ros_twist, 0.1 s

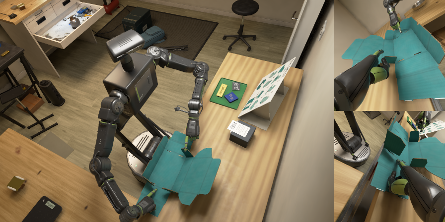R 379 -529 844, 4 -5 -100, 12 99 -5, 2, tips 30 78 84, 27 148 91, 5 40 64, -10 38 59, -22 38 54. L 427 -88 921, 5 -15 -99, -30 94 -16, 0, tips 30 -85 81, 27 -143 97, 5 -40 64, -10 -38 58, -22 -38 54. Base. Camera 751 -705 2138, -36 49 -79, 87 47 -11

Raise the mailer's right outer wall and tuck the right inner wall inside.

right_twist: {linear: {x: 0.000, y: 0.000, z: 0.000}, angular: {x: 0.00, y: 0.00, z: 0.00}}
right_gripper: {position: 0.000}
right_thumb: {thumb_x: 0.000, thumb_y: 0.000, thumb_z: 0.000}
right_index: {index_x: 0.000, index_y: 0.000, index_z: 0.000}
right_middle: {middle_x: 0.000, middle_y: 0.000, middle_z: 0.000}
right_ring: {ring_x: 0.000, ring_y: 0.000, ring_z: 0.000}
right_little: {little_x: 0.000, little_y: 0.000, little_z: 0.000}
left_twist: {linear: {x: 0.149, y: 0.046, z: -0.118}, angular: {x: -0.35, y: -0.14, z: 0.14}}
left_gripper: {position: 0.000}
left_thumb: {thumb_x: 0.000, thumb_y: 0.000, thumb_z: 0.000}
left_index: {index_x: 0.000, index_y: 0.000, index_z: 0.000}
left_middle: {middle_x: 0.000, middle_y: 0.000, middle_z: 0.000}
left_ring: {ring_x: 0.000, ring_y: 0.000, ring_z: 0.000}
left_little: {little_x: 0.000, little_y: 0.000, little_z: 0.000}
cmd_vel: {linear: {x: 0.000, y: 0.000}, angular: {z: 0.00}}
